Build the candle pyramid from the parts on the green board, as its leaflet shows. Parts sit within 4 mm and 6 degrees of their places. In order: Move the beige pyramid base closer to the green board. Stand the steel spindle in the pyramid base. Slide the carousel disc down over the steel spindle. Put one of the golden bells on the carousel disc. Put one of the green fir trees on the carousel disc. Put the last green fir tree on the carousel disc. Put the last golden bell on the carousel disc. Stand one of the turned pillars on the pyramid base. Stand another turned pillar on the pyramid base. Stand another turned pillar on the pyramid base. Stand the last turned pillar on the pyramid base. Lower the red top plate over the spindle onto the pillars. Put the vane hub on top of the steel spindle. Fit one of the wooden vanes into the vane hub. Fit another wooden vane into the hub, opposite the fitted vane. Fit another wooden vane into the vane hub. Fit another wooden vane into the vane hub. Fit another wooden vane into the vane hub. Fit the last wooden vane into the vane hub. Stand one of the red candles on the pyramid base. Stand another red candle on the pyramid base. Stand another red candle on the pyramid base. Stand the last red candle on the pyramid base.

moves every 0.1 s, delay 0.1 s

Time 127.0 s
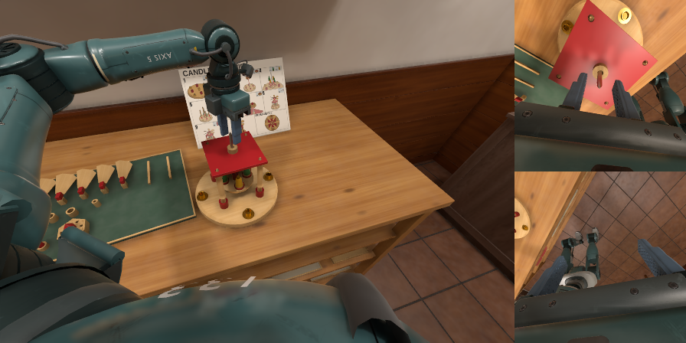C546 R598508287500600499592500462110e603478216 L481579363501600501569500428040e413531329 E523546

L452511484500505500500
L446520481499505500500
L445523480499506500500
L444524481500506500500
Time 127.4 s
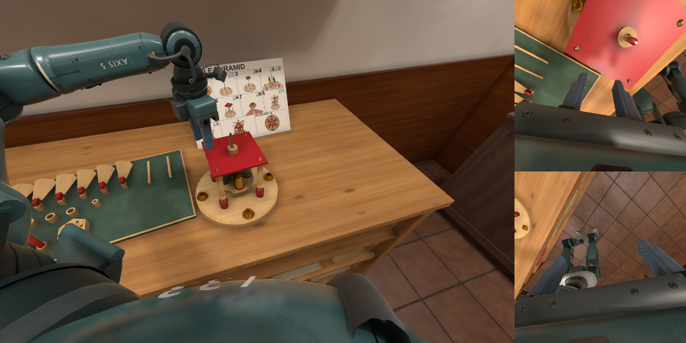C546 R598508287500600499592500462110e603478216 L462582356501600501564500423040e397533318 E523546

L444524480500506500500
L444523480499506501500
L444523481499506501500
L445523481500506500500
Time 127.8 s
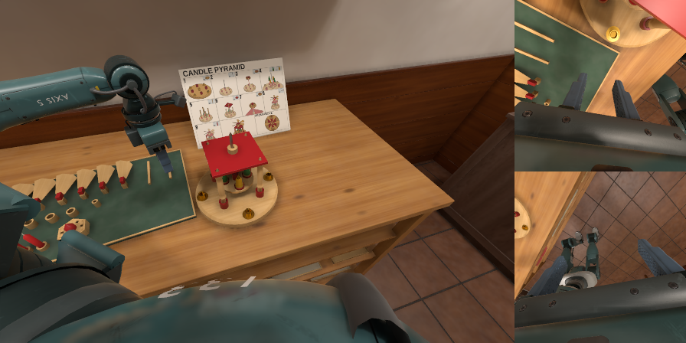C546 R598508287500600499592500462110e603478216 L437593348500600500556500417040e380538298 E523546

L445523481500506500500
Re500500500 L444523481500506500500e487504453
L444523481500506500500e491504456
L445523481500506500500e494501459
